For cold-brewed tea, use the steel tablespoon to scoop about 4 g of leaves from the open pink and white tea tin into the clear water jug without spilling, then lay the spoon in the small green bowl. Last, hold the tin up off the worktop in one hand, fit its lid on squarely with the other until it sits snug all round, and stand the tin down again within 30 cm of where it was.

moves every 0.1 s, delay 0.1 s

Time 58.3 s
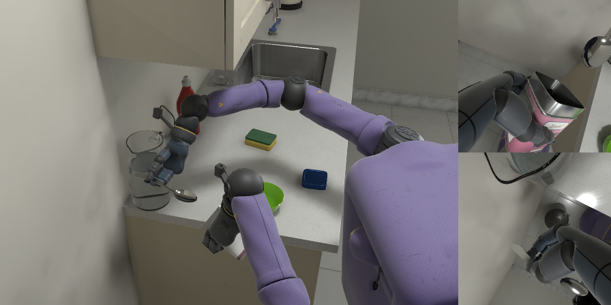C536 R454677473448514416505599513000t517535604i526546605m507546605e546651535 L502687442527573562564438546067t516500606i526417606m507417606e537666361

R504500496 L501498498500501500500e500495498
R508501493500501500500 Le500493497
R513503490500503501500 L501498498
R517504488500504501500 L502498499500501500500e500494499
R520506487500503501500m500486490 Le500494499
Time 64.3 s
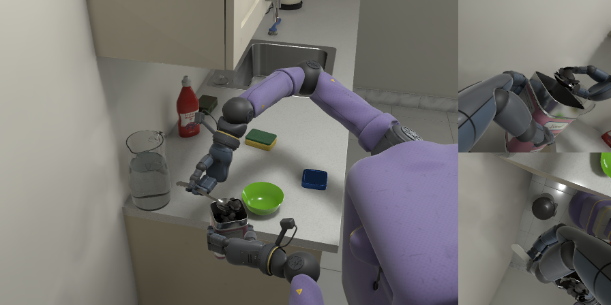C536 R481670457441516421515598509000t517534604i526546605m507546605e556642542 L502688442475529592596501526067t516500606i526417606m507417606e547695336

R502493512502509498500
R501494515501511498500
R500495518500512498500
R500495522500513499500
R499496525501514499500
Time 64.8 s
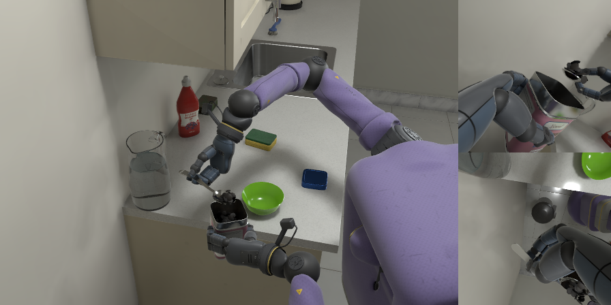C536 R480667465428520433520598508000t517534604i526546605m507546605e559640544 L502688442475529592597501526067t516500606i526417606m507417606e547695336

R497497527501515500500
R496497527500515500500
R496497528500515500500e508499505
R495497529500515500500e507498504
R495497528500515500500
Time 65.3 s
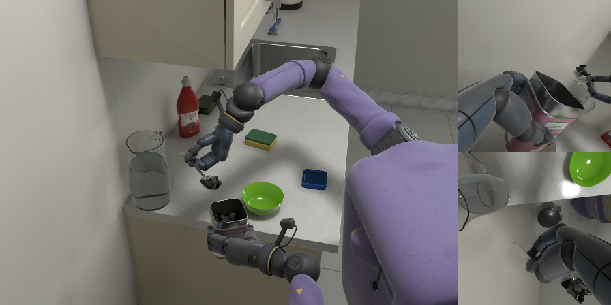C536 R478666481413521455522598503000t517534604i526546605m507546605e564641548 L502688442475529592596501526067t516500606i526417606m507417606e547695336

R495498529500516500500
R494498530500515500500
R493498530500515500500
R493498529500515500500
R493498529500515500500
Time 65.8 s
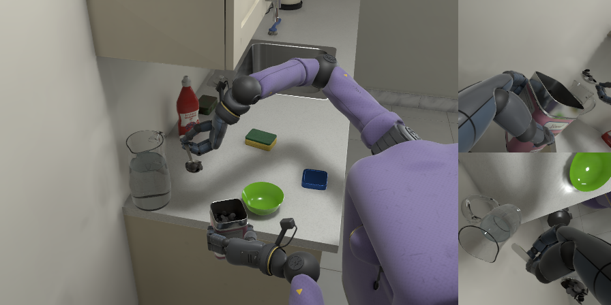C536 R473666498404521481522598496000t517534604i526546605m507546605e567642550 L502688442475529592596501526067t516500606i526417606m507417606e547695336

R493498529500515500500e499496498
R492499528500515499500
R492498528500516500500
R492499528500515500500
R491500528500515500500
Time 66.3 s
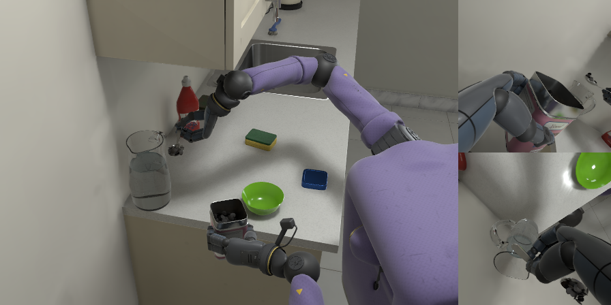C536 R468666517403521512520597489000t517534604i526546605m507546605e567641549 L502688442475529592596501526067t516500606i526417606m507417606e547695336

R490500527500515500500
R490500526501515500500t501519492i500489496
R490500525501514500500
R491500523500513500500
R493499520500512500500
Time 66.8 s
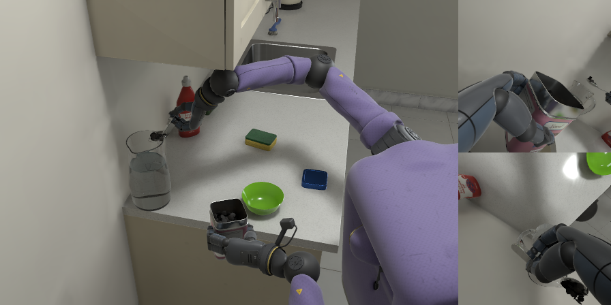C536 R462667531409521535517597485000t517534604i526546605m507546605e563640547 L502688442475529592596501526067t516500606i526417606m507417606e547695336

R494499515500509500500
R495499511500507500500
R497498508500505501500e494496494
R499498504500503501500
hold
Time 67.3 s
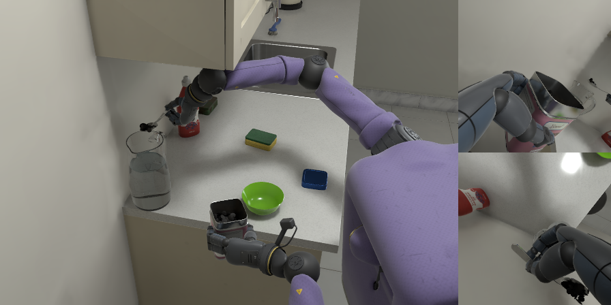C536 R458667540416521549514597483000t517534604i526546605m507546605e559639544 L502688442475529592596501526067t516500606i526417606m507417606e547695336

hold
hold
hold
hold
R501498499502500499500
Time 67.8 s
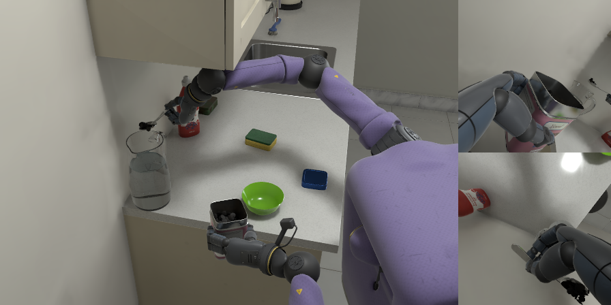C536 R458667540416521550514597482000t517534604i526546605m507546605e559639544 L502688442475529592596501526067t516500606i526417606m507417606e547695336

R500497499504500498500
R499496497508500497500
R498494496512500496500
R498493495515500495500
R498492495516499494500
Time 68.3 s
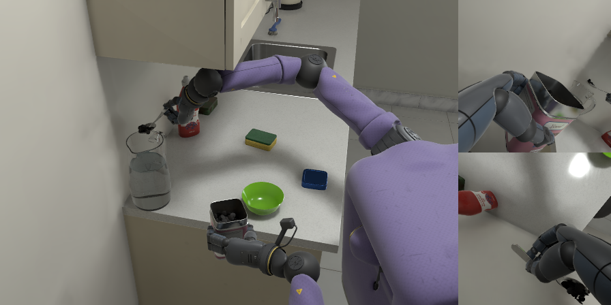C536 R457666540417519552518598494000t517534604i526546605m507546605e556637541 L502688442475529592596501526067t516500606i526417606m507417606e547695336

R499492494517499494500
R499492494517500494500
R499491493517500493500e485500484
R498491492517500493500
R498492491517500493500
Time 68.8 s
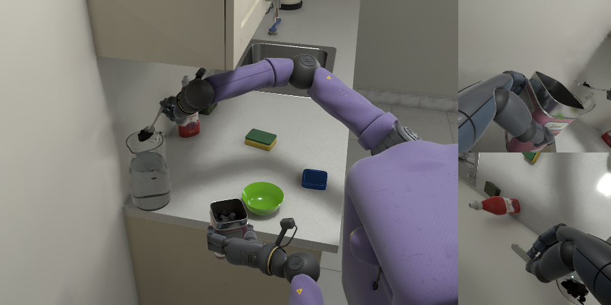C536 R455662537418511557531591527000t517534604i526546605m507546605e549635531 L502688442475529592596501526067t516500606i526417606m507417606e547695336

R497491490517499492500t501522490i500488495m500483488
R497491489516499492500e485503482
R497491489516500492500
R496493489516500492500
R496492488516500492500
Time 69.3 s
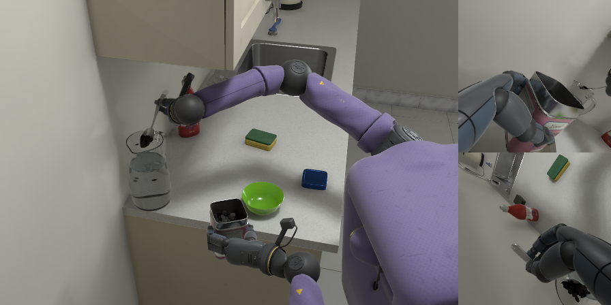C536 R453659532419506558542575551000t517534604i526546605m507546605e543634524 L502688442475529592596501526067t516500606i526417606m507417606e547695336

R496492487516500492500
R495492487517500492500
R495493487516500492500
R495493486516500491500
R495494486516500491500
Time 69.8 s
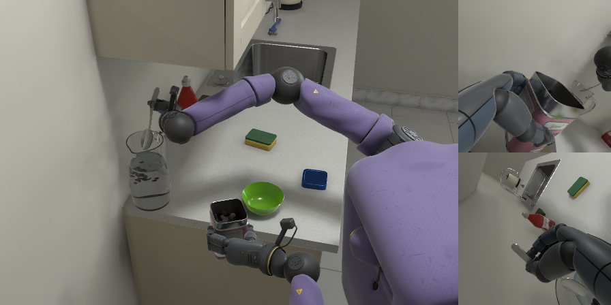C536 R449655525419499559552546572000t517534604i526546605m507546605e536634510 L502688442475529592596501526067t516500606i526417606m507417606e547695336

R495494486517500492500
R495495486516500492500e489512481
R495496486516500492500e490514483
R496498487514500493500
R496499489512500494500
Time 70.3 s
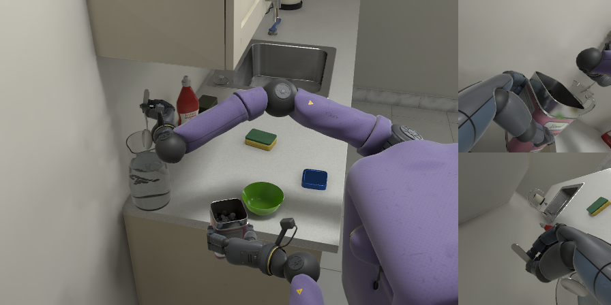C536 R446653519419495558557517581000t517534604i526546605m507546605e532638503 L502688442475529592597501526067t516500606i526417606m507417606e547695336

R497498492509500495500
R499497495506500497500i500489496
R501497497
R502498499501500500500
hold
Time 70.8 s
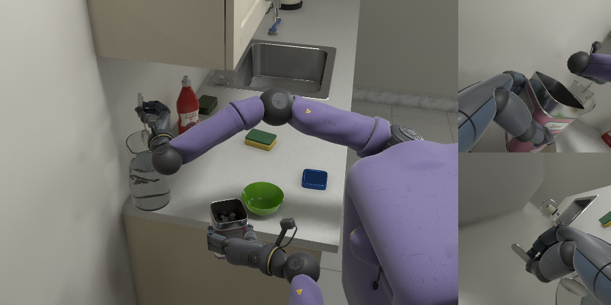C536 R444653515418492557557501582000t517534604i526546605m507546605e531640498 L502688442475529592596501526067t516500606i526417606m507417606e547695336

hold
hold
hold
R502499500
R503499501
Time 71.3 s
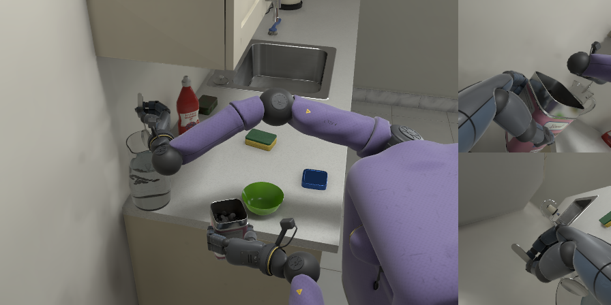C536 R444653515418492557557501582000t517534605i526546605m507546605e531640498 L502688442475529592596501526067t516500606i526417606m507417606e547695336

hold
hold
hold
R503497501498499501500
R504495503496499502500
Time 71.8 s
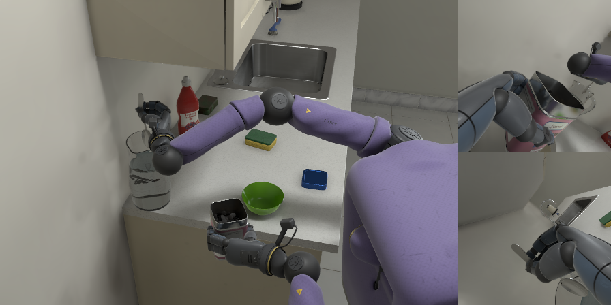C536 R444654515418492557557501582000t517534605i526546605m507546605e531640499 L502688442475529592596501526067t516500606i526417606m507417606e547695336

R506492506493499504500
R508491509490498506500
R509490512487497508500
R510490514485497509500
R510491515484498509500
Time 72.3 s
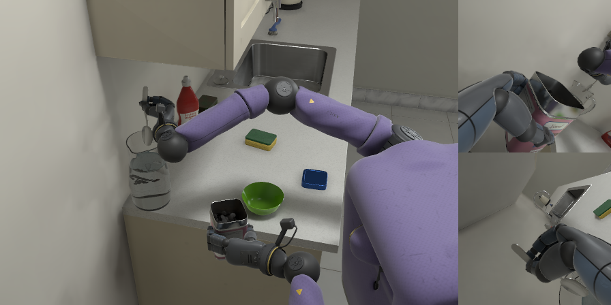C536 R447650519417494556554518582000t517534605i526546605m507546605e534635506 L502688442475529592597501526067t516500606i526417606m507417606e547695336

R510492515483498508500
R510494515484497508500
R511496516484497508500
R512499517484496508500
R514501517484495507500
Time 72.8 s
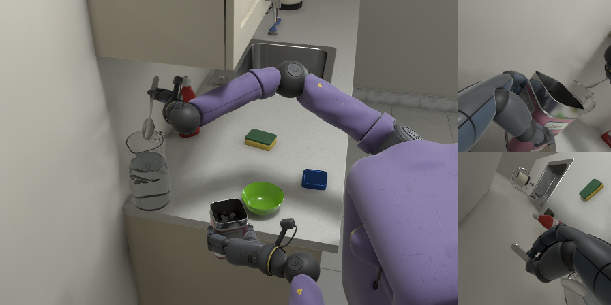C536 R452648529415498552543553573000t517534605i526546605m507546605e544632523 L502688442475529592597501526067t516500606i526417606m507417606e547695336

R516503517484494506500
R517504517484493506500
R519506516485492504500
R520508515486490503500
R522510512487488501500
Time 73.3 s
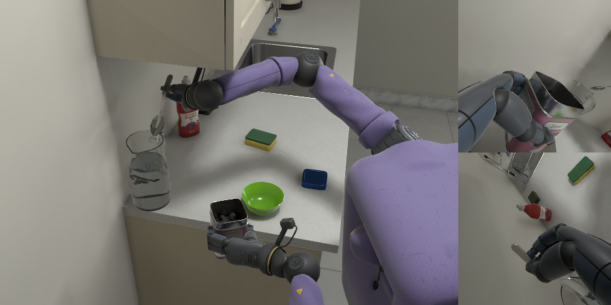C536 R459651537409503542530575559000t517534605i526546605m507546605e555634538 L502688442475529592597501526067t516500606i526417606m507417606e547695336

R523512510488487500500
R522514507490486499500
R520517503491485497500
R519520499493484496500
R518522496494483495500
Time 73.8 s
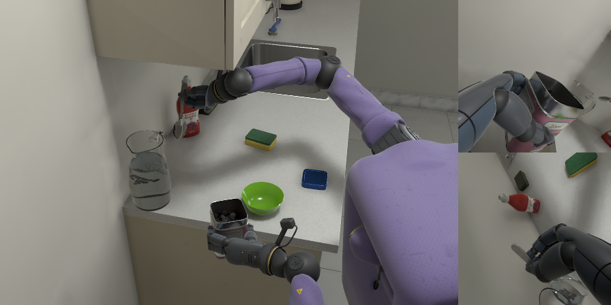C536 R471660542402512514517586547000t517534605i526546605m507546605e575648555 L502688442475529592597501526067t516500606i526417606m507417606e547695336

R518524493495483494500
R518524491496483493500
R519525489498483493500
R521525487499483493500
R522525485500484492500
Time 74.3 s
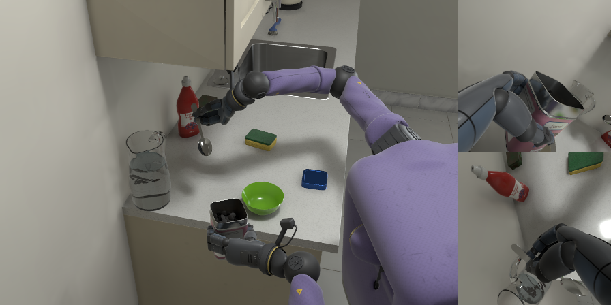C536 R479673538404523485514588546000t517534605i526546605m507546605e585656560 L502688442475529592597501526067t516500606i526417606m507417606e547695336

R522525483500484492500
R524525482500484492500
R527524482501484493500
R531523480502484493500e517516501
R534522479502484494500e518517501
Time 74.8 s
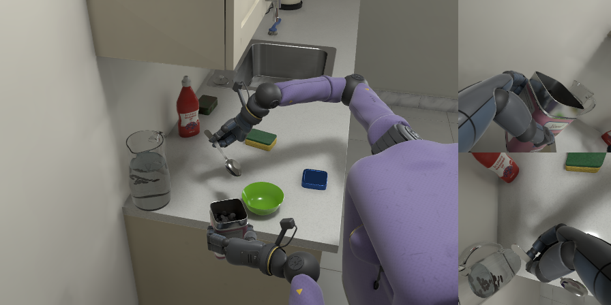C536 R494690528419537455511585551000t517534605i526546605m507546605e596666562 L502688442475529592596501526067t516500606i526417606m507417606e547695336

R532519480502486495500e516516500
R528516482502489496500
R520511486502492497500
R513506491501494498500
R507502496
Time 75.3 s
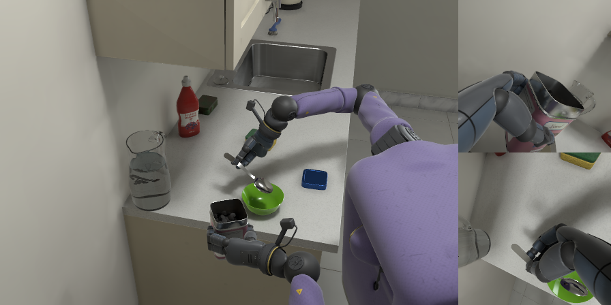C536 R507699519432544442507583555000t517534605i526546605m507546605e603671562 L502688442475529592596501526067t516500606i526417606m507417606e547695336

hold
hold
hold
hold
hold
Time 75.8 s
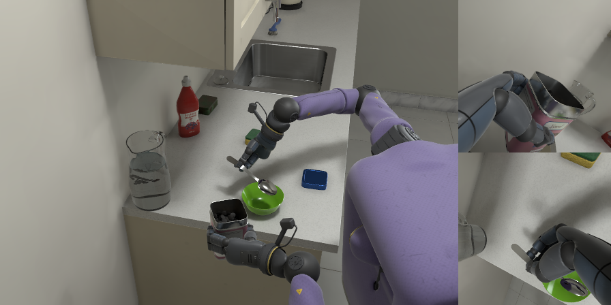C536 R509700518434545440506583556000t517534605i526546605m507546605e604672562 L502688442475529592596501526067t516500606i526417606m507417606e547695336

R500498499
hold
R501499499t502522490
hold
hold
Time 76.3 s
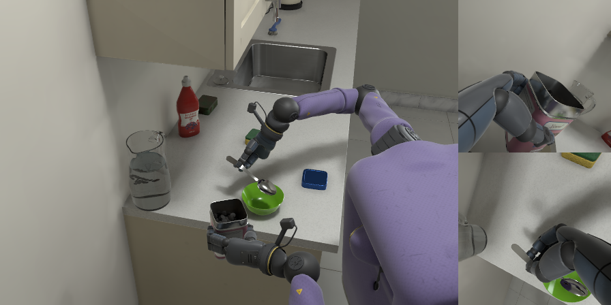C536 R508700518434545440506583556000t517534605i526546605m507546605e603672562 L502688442475529592596501526067t516500606i526417606m507417606e547695336

R501501499
R501504499
R501508499
R502512499
R502516499
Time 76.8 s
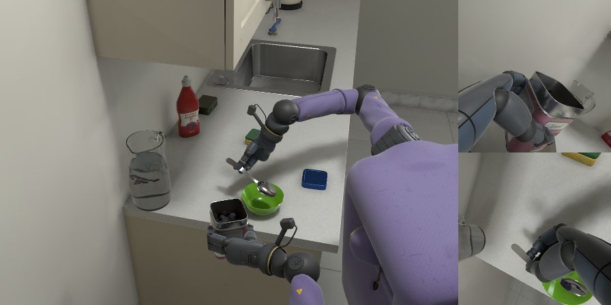C536 R508703518434545440506583556000t517534605i526546605m507546605e604672562 L502688442475529592596501526067t516500606i526417606m507417606e547695336

R501516499
R501513499
R501510499
R501506499
R501502499e498494501
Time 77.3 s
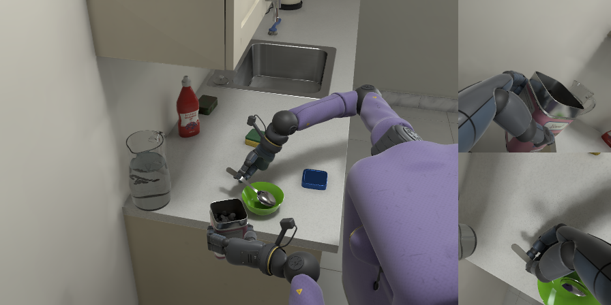C536 R508711518434545440506583556000t517534605i526546605m507546605e604672562 L502688442475529592596501526067t516500606i526417606m507417606e547695336

hold
hold
hold
hold
hold
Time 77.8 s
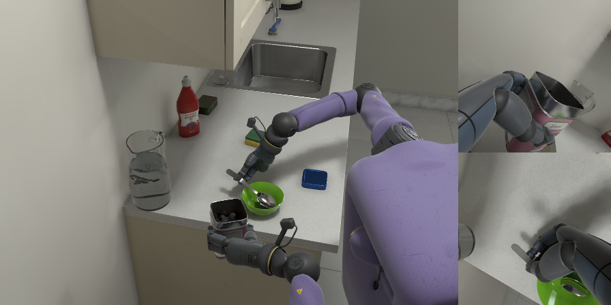C536 R508712518434545440506583556000t517534605i526546605m507546605e604670562 L502688442475529592596501526067t516500606i526417606m507417606e547695336

R502499499
R502501499
R501502499
R501502500
R501502500
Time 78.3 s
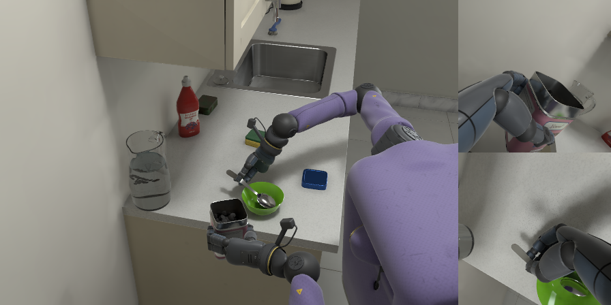C536 R509713518434545440506583556000t517534605i526546605m507546605e604670562 L502688442475529592596501526067t516500606i526417606m507417606e547695336

R502502499
R501501499
R501501499
R501502499
R501498499
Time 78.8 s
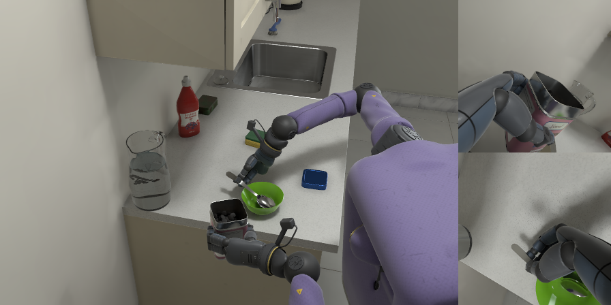C536 R508714518434545440506583555000t517534605i526545605m507545605e604670562 L502688442475529592596501526067t516500606i526417606m507417606e547695336

hold
hold
hold
hold
hold
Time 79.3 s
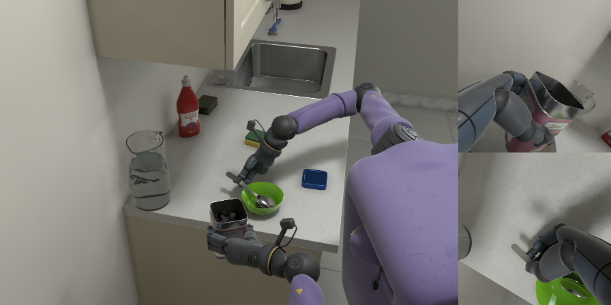C536 R508714518434545440506583556000t517534605i526545605m507545605e604670562 L502688442475529592596501526067t516500606i526417606m507417606e547695336

R502498499t502517493i500492497m500488493
Rt500506498i500497499m500496497
Rt500499500i500501500m500501500
R501498499t500497500i500503500m500503500
Rt500495500i500505500m500505500
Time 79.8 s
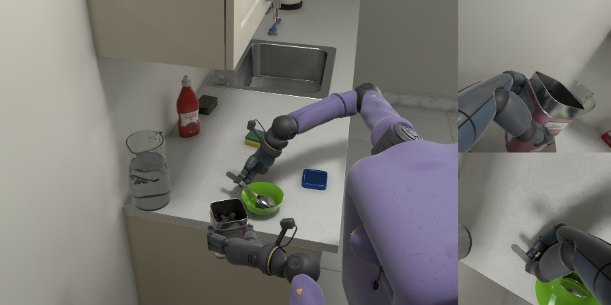C536 R509714518434545440506583556000t517532605i526547606m507547606e604670562 L502688442475529592596501526067t516500606i526417606m507417606e547695336

Rt500490500i500510500m500510500
Ri500509501m500509501
Rt500495501
hold
hold
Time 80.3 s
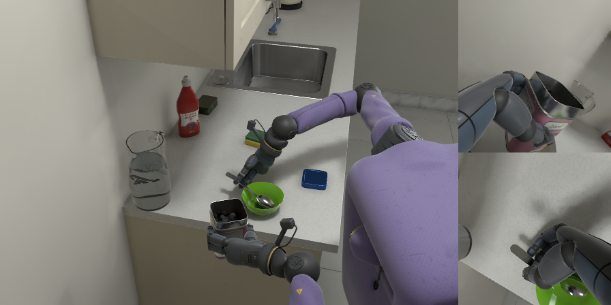C536 R509714518434545440506583556019t517523605i526557606m507557606e604670562 L502688442475529592596501526067t516500606i526417606m507417606e547695336

hold
hold
hold
hold
hold
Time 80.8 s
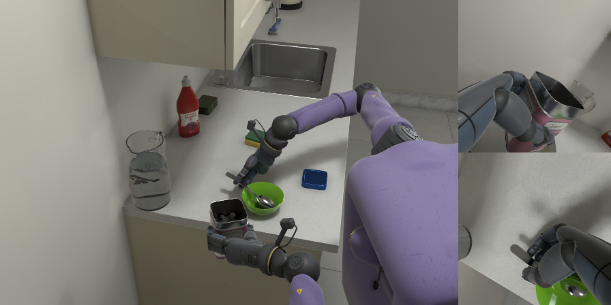C536 R509714518434545440506583556019t517522606i526558606m507558606e604670562 L502688442475529592596501526067t516500606i526417606m507417606e547695336

hold
hold
hold
R504496502
R508494505
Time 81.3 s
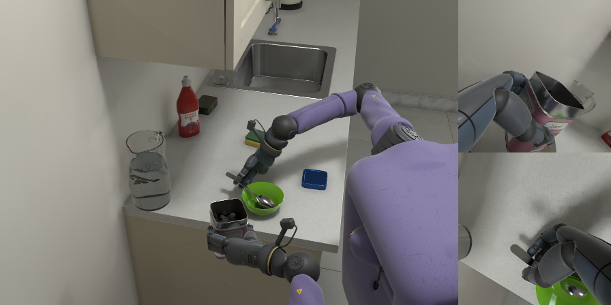C536 R509714518434545440506583556019t517522606i526558606m507558606e604670562 L502688442475529592596501526067t516500606i526417606m507417606e547695336

R512491508
R514490510
R512490509
R510493506
R506496503
